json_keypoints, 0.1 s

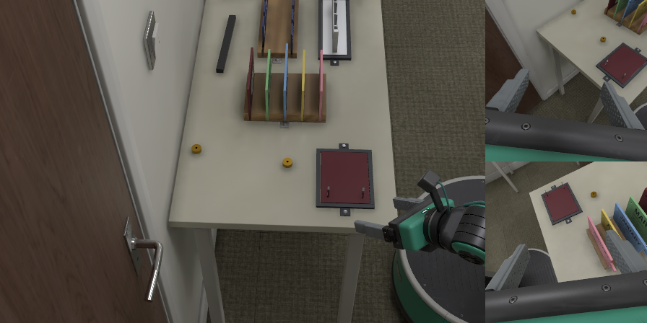R 471 -200 323, 13 76 -63, 97 -25 -9, 96. L 457 455 318, 63 -54 -56, -73 -65 -19, 89. Base. Camera 606 1166 1345, 8 -62 -78, -100 -6 -5
{"right": {"points": [454.8, -291.6, 399.0, 415.1, -186.1, 328.1, 526.7, -214.5, 317.6]}, "left": {"points": [381.3, 520.0, 384.9, 416.7, 419.7, 307.1, 496.6, 491.0, 328.0]}, "base": [0.0, 0.0, 0.000]}

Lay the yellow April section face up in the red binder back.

{"right": {"points": [450.8, -285.2, 380.7, 426.1, -177.1, 317.5, 508.8, -200.1, 305.3]}, "left": {"points": [394.6, 492.2, 369.0, 436.2, 390.8, 305.7, 498.1, 439.7, 318.7]}, "base": [0.0, -0.1, 0.000]}
